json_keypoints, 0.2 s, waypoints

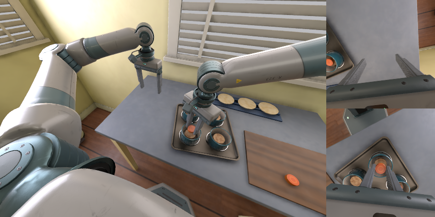R 425 41 81, 0 0 -100, 47 88 0, 35. L 544 329 127, 0 0 -100, 0 100 0, 103. Base. Camera 127 38 502, 61 31 -73, 45 -89 0
{"right": {"points": [425.0, 41.5, 201.4, 411.9, 17.0, 81.4, 438.2, 65.8, 81.3]}, "left": {"points": [543.7, 329.5, 246.8, 544.1, 390.3, 126.5, 544.2, 267.7, 127.1]}, "base": [0.0, 0.0, 0.000]}

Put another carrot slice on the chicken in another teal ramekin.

{"right": {"points": [424.6, 41.4, 181.4, 412.5, 17.8, 61.3, 437.5, 65.0, 61.4]}, "left": {"points": [543.5, 328.9, 247.3, 543.9, 389.6, 127.0, 544.4, 267.0, 127.7]}, "base": [0.3, -0.6, 0.000]}
